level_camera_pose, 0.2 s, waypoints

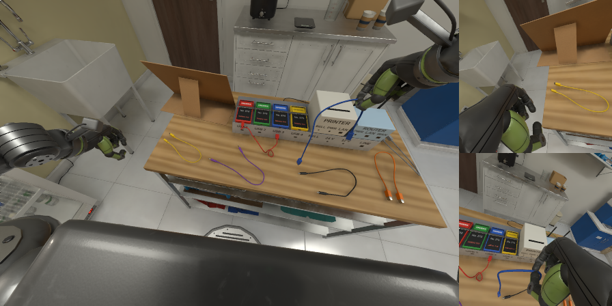R 303 241 296, -16 98 10, 53 0 85, 0, tips 18 36 106, 20 49 108, 7 45 63, -10 43 56, -22 42 51. L -336 409 280, 24 97 7, 31 -1 -95, 9, tips 17 -30 106, 18 -64 108, 7 -43 74, -10 -40 67, -22 -39 59. Base. Head 7 57. Camera 603, 0 84 55, 100 0 0
R576560324484598510553500585000t500500500i500500500m500500500r500500500l500500500 L416602320524597507531499405009t500500500i500500500m500500500r500500500l500500500 B500500500 E500500

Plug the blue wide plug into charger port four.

R570560325484598510553500585000t501505498i501494496r499500500l501499501 L416602320524597507531499405010m499500499r500500498l501500499 B495471507
